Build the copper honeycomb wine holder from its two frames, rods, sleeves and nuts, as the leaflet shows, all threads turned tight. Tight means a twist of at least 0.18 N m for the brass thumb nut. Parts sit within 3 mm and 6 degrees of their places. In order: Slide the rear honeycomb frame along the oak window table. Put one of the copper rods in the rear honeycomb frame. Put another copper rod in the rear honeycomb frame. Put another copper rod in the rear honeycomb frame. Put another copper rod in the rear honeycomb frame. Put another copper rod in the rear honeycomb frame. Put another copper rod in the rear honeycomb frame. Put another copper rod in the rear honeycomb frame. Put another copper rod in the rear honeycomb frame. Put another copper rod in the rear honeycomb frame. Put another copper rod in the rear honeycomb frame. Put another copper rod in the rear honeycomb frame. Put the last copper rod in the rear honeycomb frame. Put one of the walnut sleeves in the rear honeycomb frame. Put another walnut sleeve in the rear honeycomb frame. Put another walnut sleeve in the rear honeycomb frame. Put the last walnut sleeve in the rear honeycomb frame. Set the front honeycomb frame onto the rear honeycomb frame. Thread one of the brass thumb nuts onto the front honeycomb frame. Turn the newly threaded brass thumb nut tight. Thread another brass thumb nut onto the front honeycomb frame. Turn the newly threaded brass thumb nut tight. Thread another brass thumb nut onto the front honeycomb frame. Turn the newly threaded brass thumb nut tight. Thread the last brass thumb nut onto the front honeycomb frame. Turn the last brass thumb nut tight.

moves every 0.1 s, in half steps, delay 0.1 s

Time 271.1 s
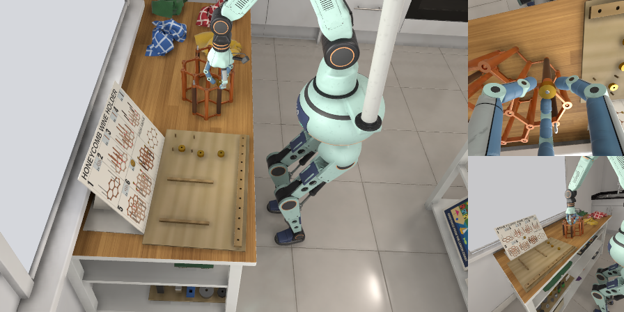C550 R493762561501600500452500413033t500476646i521512646m479512647e550634557

R500500500500392500500
R500500500500392500500
R500500500500392500500
R500500500500394500500
R500500500500394500500
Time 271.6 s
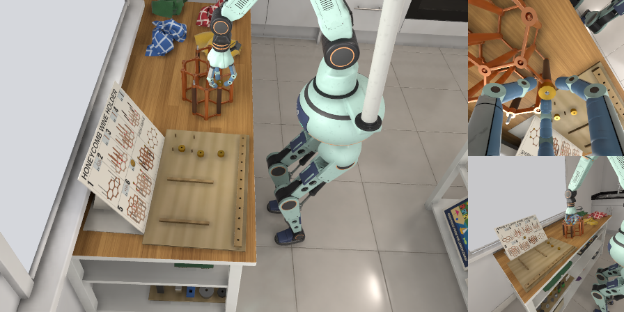C550 R493762561501600500549500413033t500476646i521512646m479512647e550634557

R500500500500394500500
R500500500500400500500
R500500500500436500500
hold
hold
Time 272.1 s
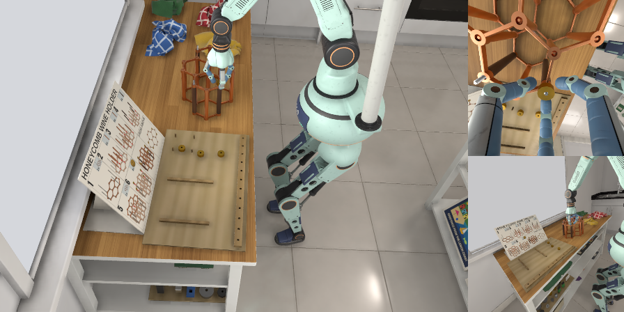C550 R493762561500600501596500472033t500476646i521512646m479512647e550634557

hold
R500500500500504500500t500504501i497498501m505497500
R500500500500508500500
R500500500500512500500t500505500i496498500m505497500
R498500500500516500500t500502499i498499499m502498499
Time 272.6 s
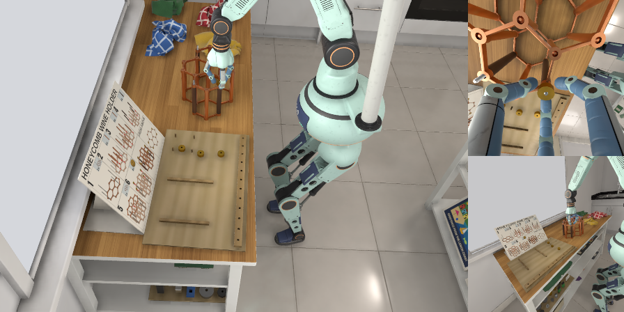C550 R493762561500600501595500468027t500479647i519511647m482511647e550634557

R498500500500528500500t500504498i495497498m506496497
R500500500500542500500t500507497i492495496m510493495
R500500502500566500500t500508496i489494494m513492493
R500500502500588500500t500504498i493497497m508495496
R500500502500598500500t500504498i493497497m508494496
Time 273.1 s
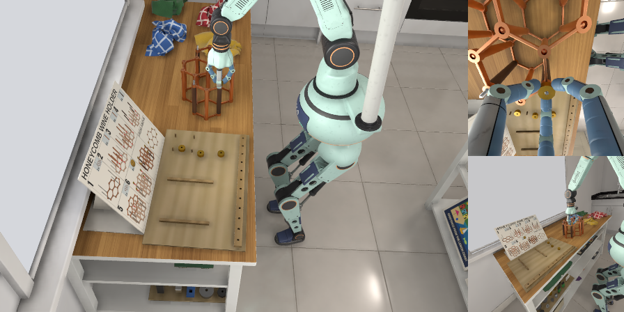C550 R493762561501600500573500431020t500483645i516509646m484510646e550634557

R500500500502598500500t500505498i491496496m509493495
R500500500502598500500t500506497i490496495m510493494
R500500500500600500500t500507497i489495495m511492494
R500500502500598500500i489496495
R498498502500598500500m510493495
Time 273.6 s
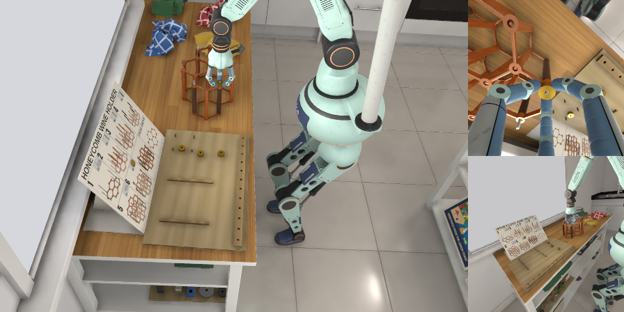C550 R493762561501600500488501401020t500483645i516508646m484510646e550634557

R498498500500600500500
R498500500500598500500
R498500502502598500500
R498498502502600500500
R498498500500600502500
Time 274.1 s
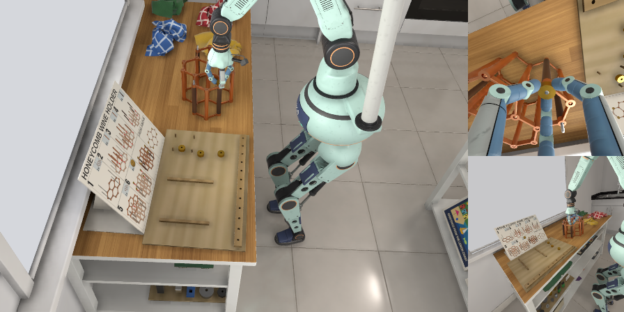C550 R493762561501600501413501450020t500483645i517508646m485509646e549634557

R498500502500598502500
R498500502500598500500
R498498502500600500500i487497495m508494496
R498498502502598500500
R498500502502594500500
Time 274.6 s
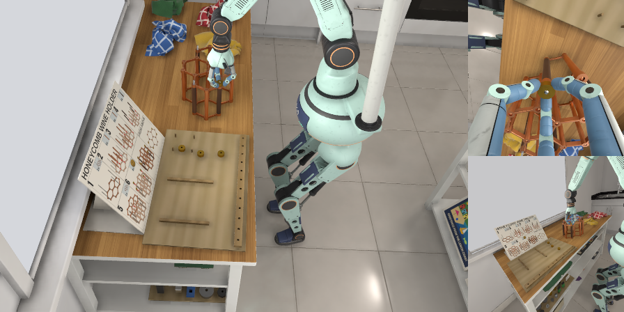C550 R493762561501600500408501540020t500482646i517508646m485509646e550634557

R498500502500580502500
R498500502500562502500
R498500502500552500500
R498500502500550500500
R498500502500550500500i488499495m509495495
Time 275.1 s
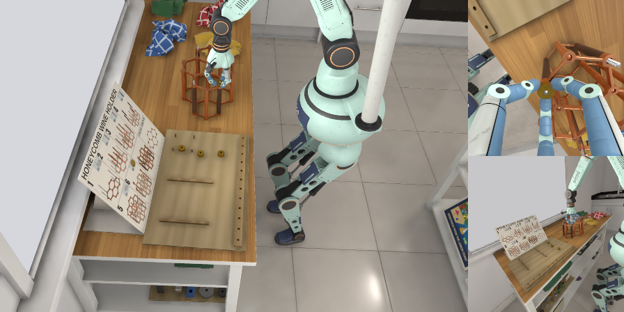C550 R493762561501600500451501587020t500481646i516507646m484508646e550634557

R498500502502552500500
R498500504502552500500
R498500504500548500500
R500500504500536500500
R500498502500524500500
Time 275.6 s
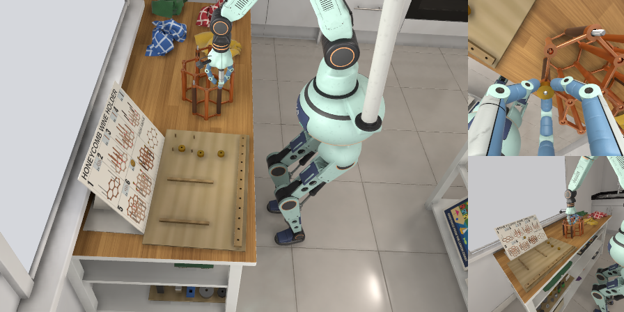C550 R493763561501600500495500600020t500481646i515507645m485510646e549634557

R500498502500518500500t501509496i490501496m508492496
R500500502500516500500
R502500502502516500500m507490495
R500500500500498500500
hold
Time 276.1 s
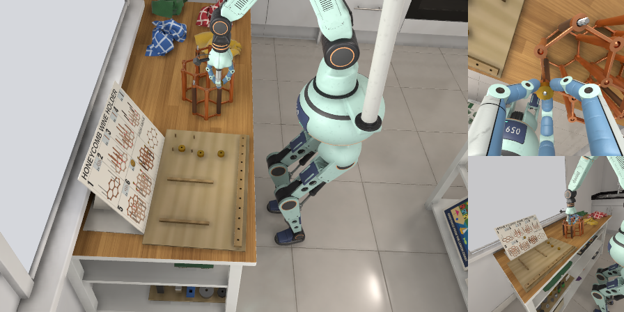C550 R493763561501600500511500599020t500482646i515506645m485511646e549634557

hold
Rt501509496i490502496m507489495
hold
Rt501511495i487500495m510487493
R500500502500504500500t501517491i480496490m517483488
R500500502500508500500t501518491i479495489m519482487
R502500500500514500500t501518490m519482486
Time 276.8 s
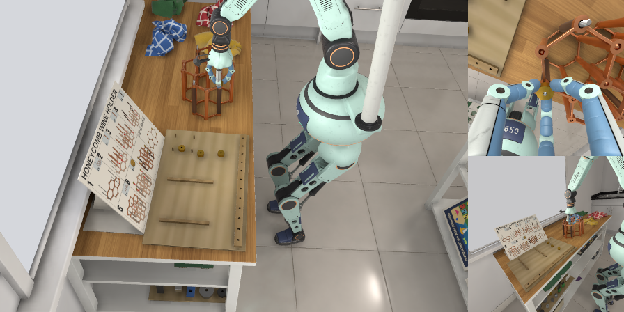C550 R493763561501600500508500600019t500482645i514507644m484510646e549634557

R502498500500518500500
R502498500500526500500
R502500500500534500500
R502500500500538500500
R502498500500538500500
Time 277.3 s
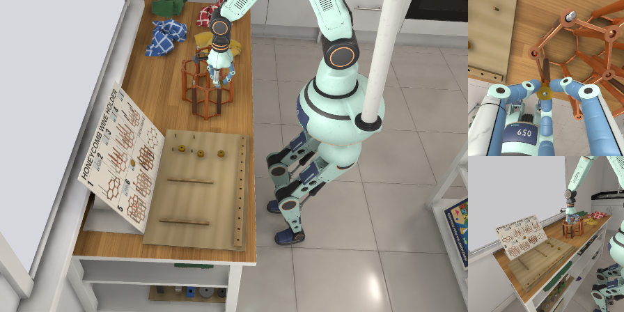C550 R493763561501600500531500595018t500483645i514506644m485510646e549634557

R502498500500538500500
R500500500500536500500i479497489m518480486
R500498500500528500500
R500498500500518500500
R500500500500514500500
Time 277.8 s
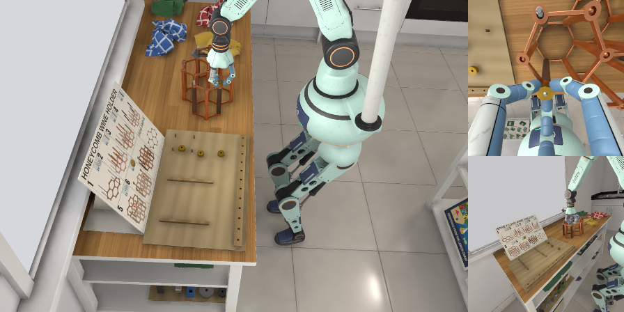C550 R493763561501600499557500582018t500483645i515506644m485511646e549634557

R500498500500514500500i478499489m517478486
R500498500500514500500
R500500500500514500500
R500498500500514500500
R500500500500496500500i478500489m516477485
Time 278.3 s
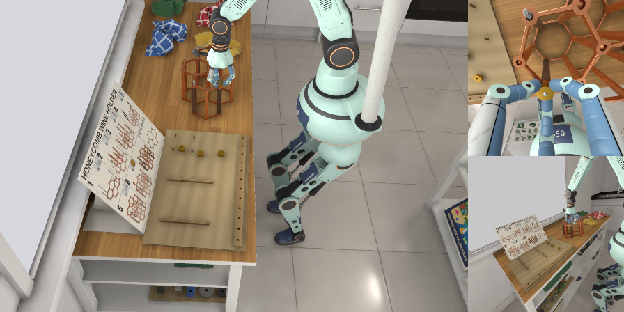C550 R493763561501600499566500575018t500483645i514506644m485511646e549634557

hold
hold
hold
hold
R500500500500506500500
R500500500500514500500
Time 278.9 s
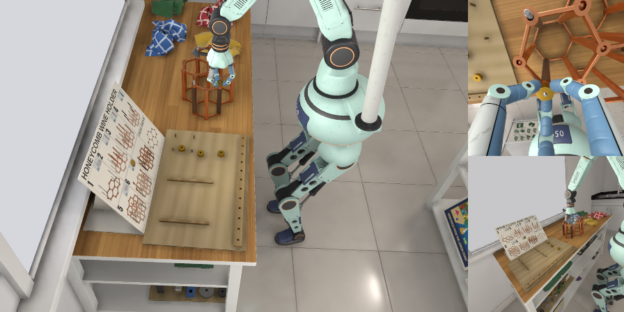C550 R493763561501600499564500577018t500483645i514507644m484510646e549634557

R500500500500518500500
R500500500500518500500
R500500500500512500500i478501490m517476485
hold
hold
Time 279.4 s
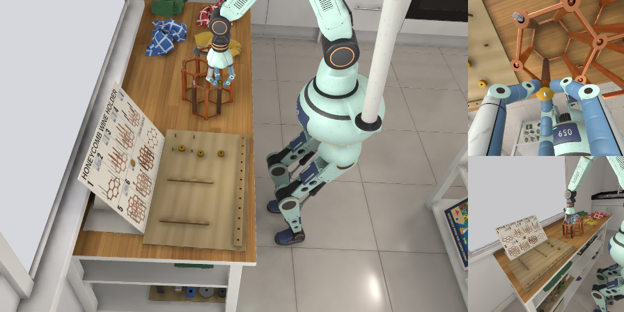C550 R493763561501600499572499569018t500483645i514507644m484510646e549634557

R500498498t500513494i485497493m516484489
Rt500504498i494500498m505494497
R500498500t500499500i501500500m499500500
Rt500497500i502502500m497501500
R500498500t500495500i503503500m495501500
R500496500t500492501i506506501m493502500
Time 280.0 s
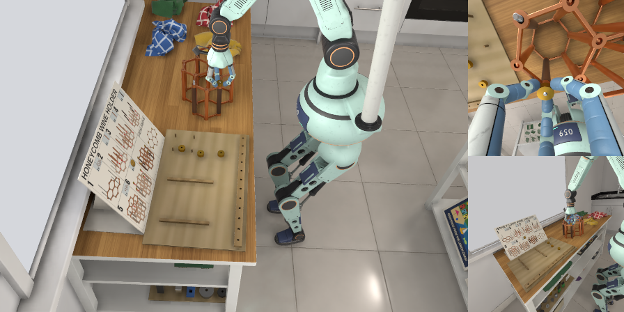C550 R493762561501600499573500569025t500480645i517508645m481512646e549634557

R500482500t500494501i506506501
R499468496500494500500t500496501m497501500
R489466478500464500500
R477478459500430500500i501501501
R465502443500414500500
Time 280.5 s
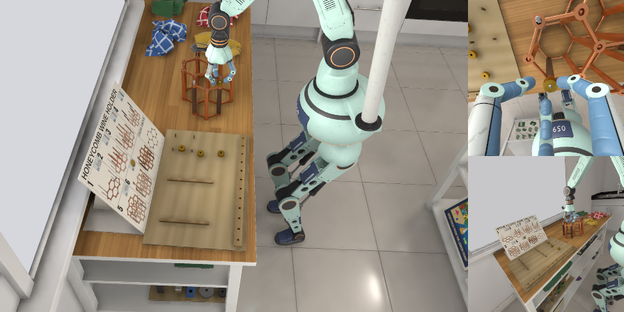C550 R490756556501600500552500585038t500474646i523513646m477514647e552633556

R458526432500410500500
R456538428500412502500t500499500
R458542430498412502500
R458546430498410502500
R458548432498410502500
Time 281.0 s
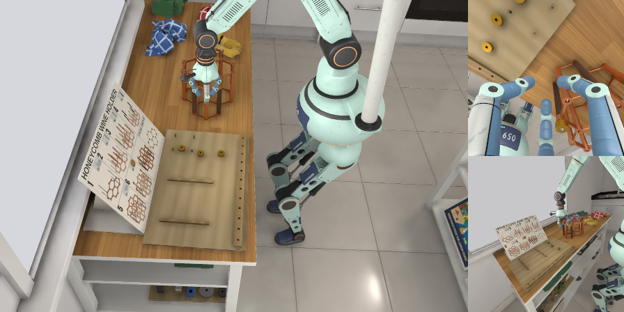C550 R479766538501600501470500596038t500473646i523514647m477514647e539641548

R460548433500412502500
R460548433500412502500
R460550433498410500500
R460550435498412500500
R461550439498412502500
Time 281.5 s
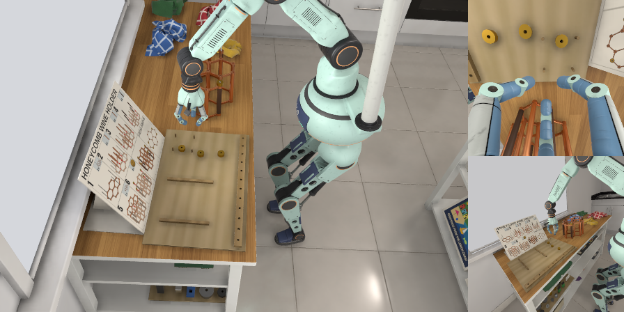C550 R467779519501600501409501542039t500473646i523514647m477514647e526655538

R467550444498412502500
R475544457498412502500
R480540467498416502500
R488532482500440502500
R497524494500470500500
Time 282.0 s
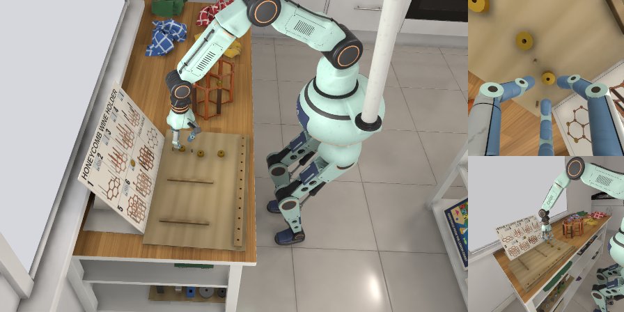C550 R461791509500600500405500469039t500473646i523514647m476514647e519668531

R500512500500488500500
hold
hold
R500500500
R500504500t500505500i495497500m505497500
R500520498t500510500m508495500
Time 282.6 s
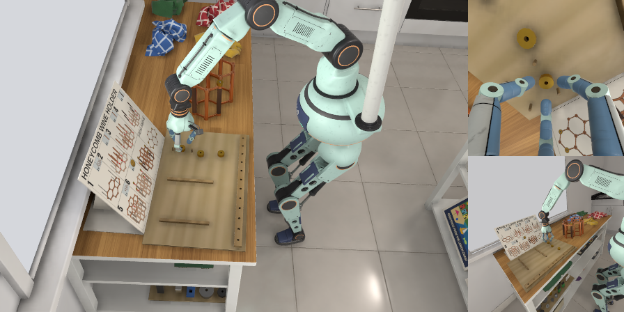C550 R461792509500600500407500464038t500473646i523514647m477514647e519669531

R500534496t500504500i495497500m504497500
R500528496t500505500i495497500m504497500
R500516498i496498499m503498499
Rt500506498i493496497m507496497
Rt500504498i495497497m506497497
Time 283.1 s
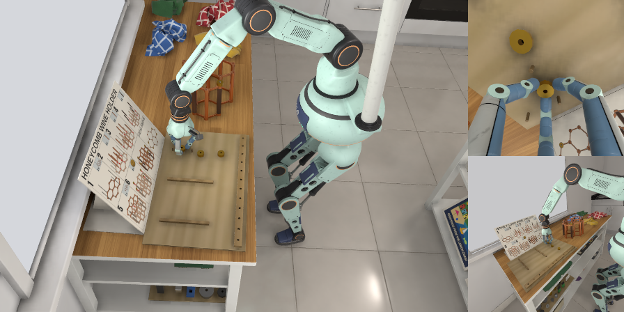C550 R461798508500600500407500464023t500481647i516510647m483510647e517673530

Rt500504498i495497497m506496497
Rt500505498i494496497m507496497
Rm507495497
R500496500
R500480500
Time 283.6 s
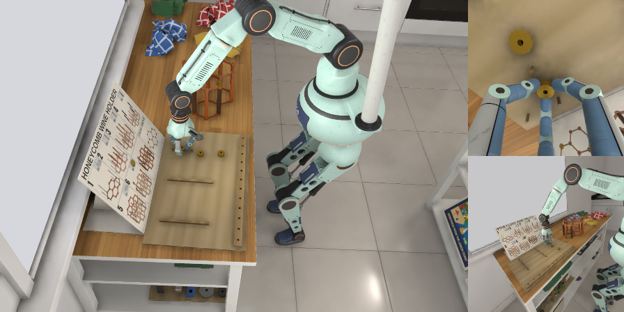C550 R461798508500600500407500464021t500481646i515509646m484509646e517672530

R500458500500498500500t500506497
R500438502500490500500
R501422504500480500500
R500410514500470500500
R501404526500464500500
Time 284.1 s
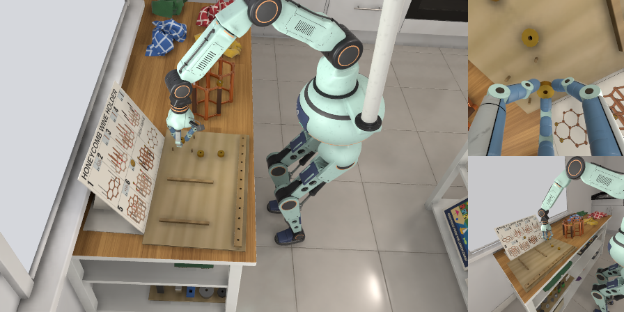C550 R461783509500600500411500454021t500482646i515509646m484509646e523661533

R503404543500462498500i493495497m508495496
R505414557500462498500t500507497i492495496m509494495
R505432573500462498500t500508496i491494495m511493494
R505446589500460500500
R506464597502460500500m510494495
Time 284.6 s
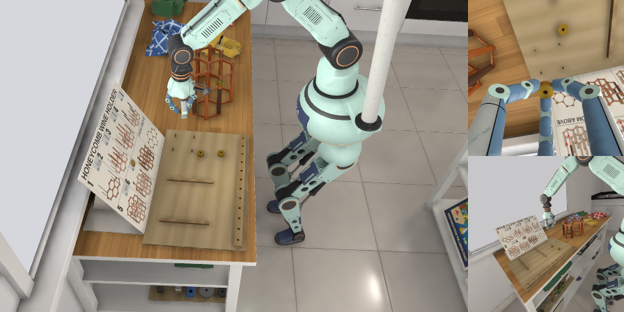C550 R462760524500600500433500425020t500482646i515509646m484509646e533647544

R508478602502460498500
R507490604500462498500
R505494605500462500500
R507496608502460500500
R507494608502460500500
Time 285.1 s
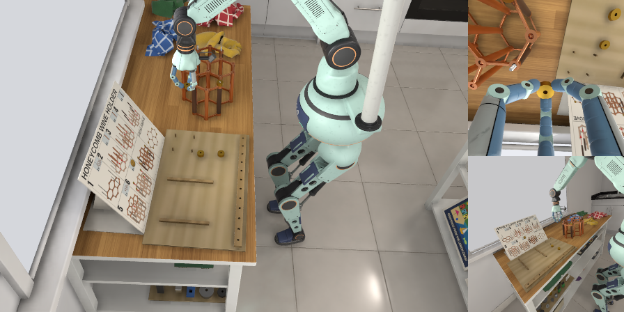C550 R464756552500600499465499406020t500482645i515509646m484509646e536643555

R507494606502460500500
R507496606502460500500
R507496604502462500500
R507496606502462500500
R507494606502460500500
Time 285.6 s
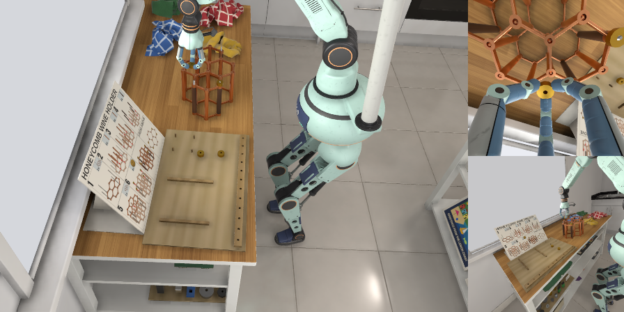C550 R467754581500600500501500400020t500482645i515509646m484509646e537643566

R507496604502460500500
R506496601502460500500t500509497m509493495
R505498593502462500500
R504498579502464500500
R504502563500466500500
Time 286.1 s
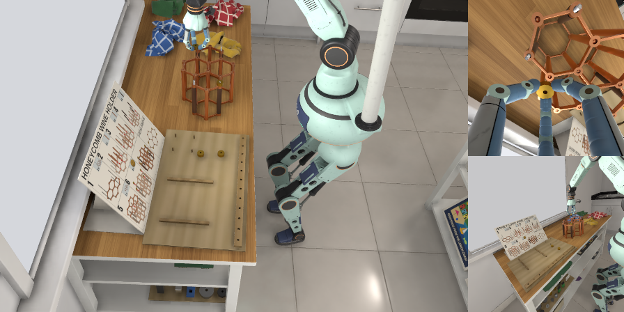C550 R469753608500600500537500407020t500482646i515509645m484509646e536646577

R503508541500480500500
R502512520502494500500
R501508506t500507497i494495497m508494496
Rt500506497i496497498m506495497
R500500500
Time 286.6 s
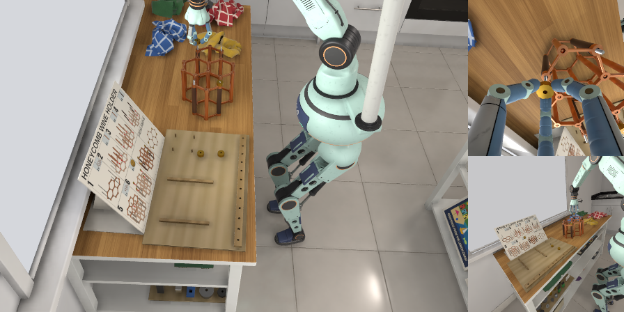C550 R469755616500600500549500413020t500481646i515509646m484509646e535647580

hold
Ri495496498
R500502498502500500500
R502506498
R502508498502500502500
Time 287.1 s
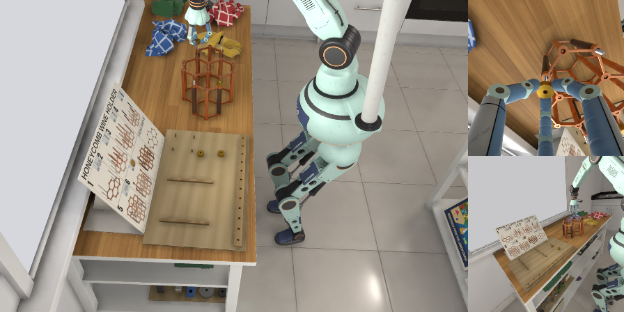C550 R469756616500600501549501413021t500481646i516509646m484509646e535647580

R502508500502500502500
R500506500502500502500
R500504500
R500502500
hold
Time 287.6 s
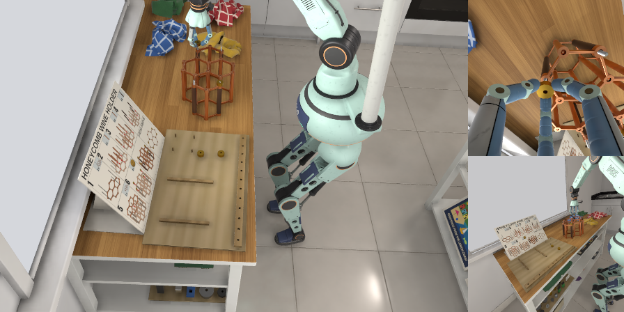C550 R470757616498600502549503413021t500481646i516509646m484509646e535647580

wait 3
R500502500
R500504500
R500504500
R500506500
R500508500
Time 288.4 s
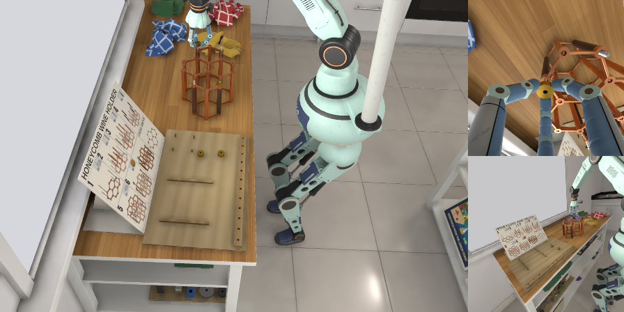C550 R470759616498600502549503413021t500481646i516509646m484509646e534648580

R500508500
R500508500
R500510500
R500510500
R500508500
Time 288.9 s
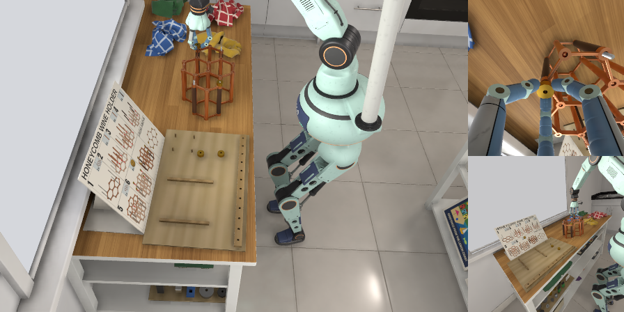C550 R470761616498600502549503413021t500481646i516509646m484509646e534649581

hold
hold
R500502500498516498500t500509496i493495496m508494496
R500502500497536496500t500510496i492494496m509493495
R500502500496566498500i492495496
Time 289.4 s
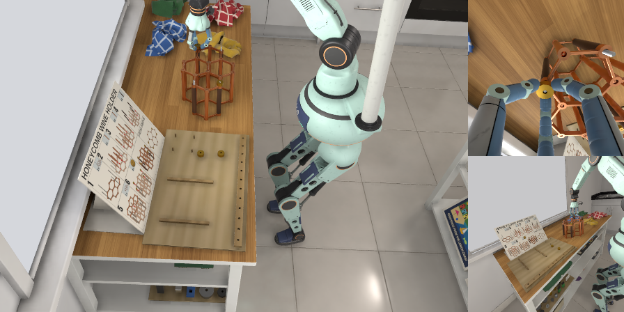C550 R469761616500600501537501407020t500481646i515508646m484508646e533650581

R500502500498594500500
R502500498500608500500
R502500498500610500500
R502502500500612500500
R502502500498612500500
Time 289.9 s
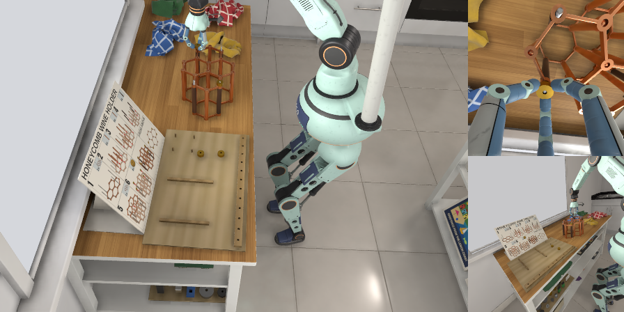C550 R469761616500600501445500416020t500482646i515509646m484508646e533650581

R502500498498610500500
R502500498500610498500
R502502498500608498500
R502502498500610500500
R502500498500610500500
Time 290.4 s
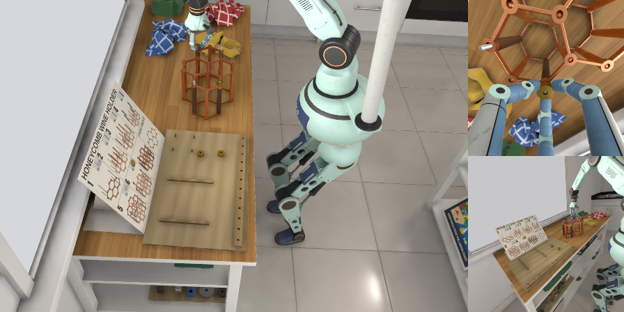C550 R469761616500600500400500504020t500482646i514509646m484509646e532650581

R502500498500610500500
R502502498500610500500
R502502498500608500500
R502500498500610500500
R502500498500612500500
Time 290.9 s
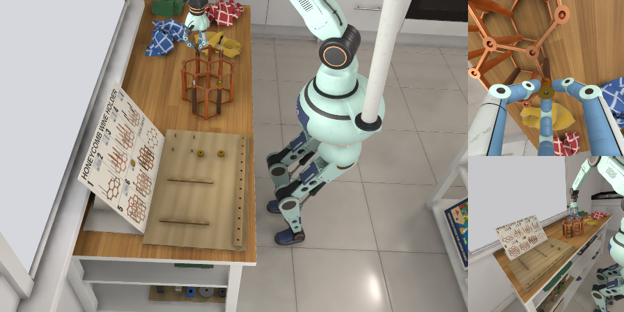C550 R469761616500600500452500587020t500483646i515510646m484510646e532650581

R502502498500610500500
R502502498500610500500
R502500498500610500500
R502502498500610500500
R502502498500610500500
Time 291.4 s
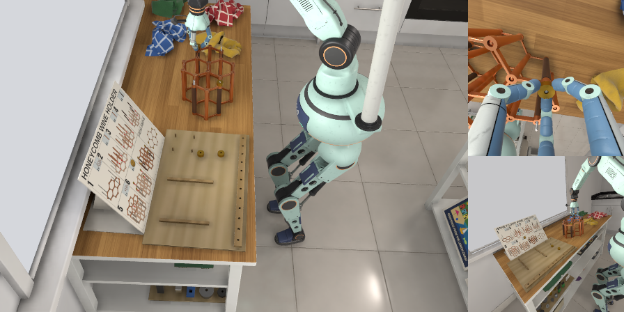C550 R469762616500600500550500586020t500483646i516509646m485510646e532650581

R502500498500610500500
R500500498500610500500
R500502498500610500500
R500502498500610500500
R502500498500602500500
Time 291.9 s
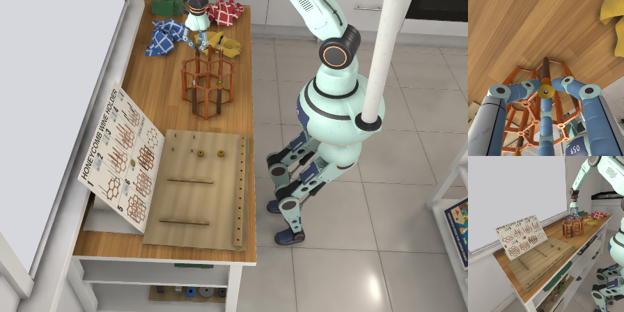C550 R469762616500600500600500501020t500482646i516508646m485509645e533650581

R502500498500564500500i490495496m507491496
hold
hold
R500502498
Rt500508497i493497497m505494497
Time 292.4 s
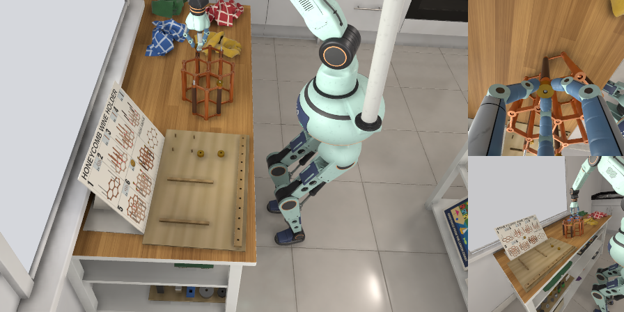C550 R470762616500600500596500474020t500481646i516508646m485508646e533650581

R500502498500496498500t500503499i498499499m502498499
R500502498500492498500t500499500i501500500m499501500
R500502498500480500500t500497500i503502500m497502500
R500502498500464500500t500496500i503502500m496502500
R500500500500434500500
R500498500500406500500
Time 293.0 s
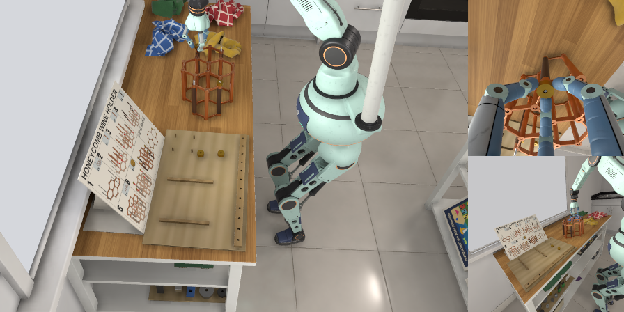C550 R470762616500600500600500495028t500477646i519510646m482510646e532650581

R500498500500396500500
R500500500498394500500i501501500m499501500
R500500500498394500500
R500500502500394500500i501501500
R500500500500392502500
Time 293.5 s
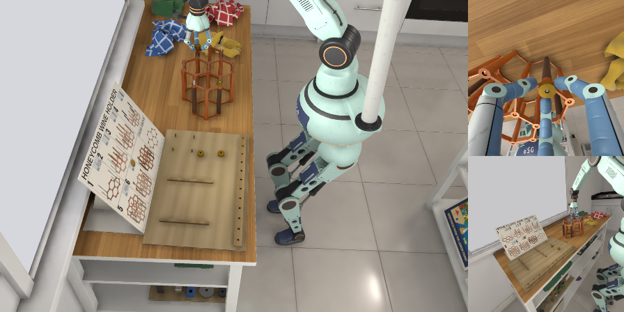C550 R470762616501600500560500580031t500476646i520511646m480511646e532650581

R500500500500392500500t500499500m499501501
R500500500500394500500
R500500500500394500500
R500500500500392500500
R500500500498392500500
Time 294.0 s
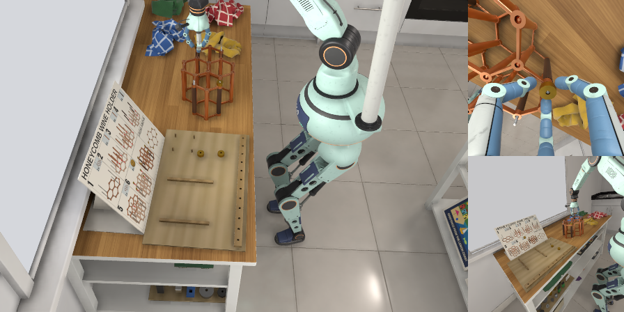C550 R470762616500600500465500593033t500476646i521512646m479512647e533650581

R500500500498392500500
R500500502500392500500
R500500500500394500500
R500500500500392500500
R500500500500394500500
